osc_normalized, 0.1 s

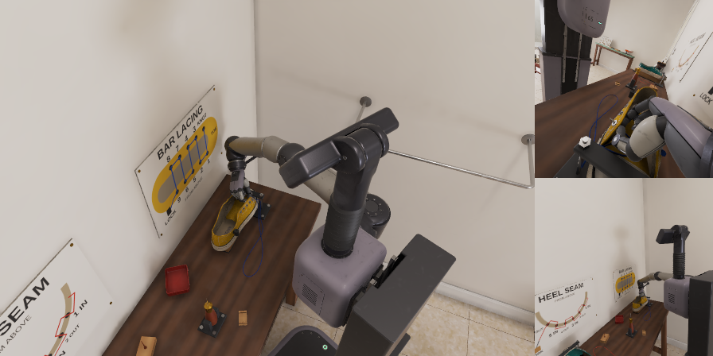R 477 -128 87, -54 -8 -84, -39 91 16, 0, tips 15 33 90, 16 43 91, 6 38 53, -8 36 47. Base. Camera -161 426 1098, 48 -49 -73, -71 -71 0

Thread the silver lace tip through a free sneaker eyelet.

[0.000, 0.000, 0.000, 0.000, 0.000, 0.000, 1.00, 0.000, 0.000, 0.000, 0.000, 0.000, 0.000, 0.000, 0.000, 0.000, 0.000, 0.000, 0.000, 0.000, 0.000, 0.000]
